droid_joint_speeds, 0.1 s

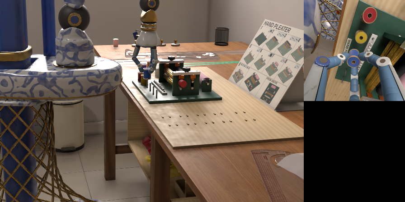R joints -10 11 4 143 -1 27 11, 325 65 897, -1 0 -100, 100 6 -1, 23, tips 0 -21 147, 16 9 146, -17 10 145. Torso joints 536. Base. Camera 312 -1819 1338, 2 96 -29, 100 -1 2

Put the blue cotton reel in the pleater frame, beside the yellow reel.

[0.03, 0.14, 0.01, 0.02, 0.03, -0.15, -0.04, 0.94, 0.000, 0.000, 0.000, 0.000, 0.000, 0.000, 0.000, 0.000, 0.000, 0.000, 0.000, 0.000, 0.00]
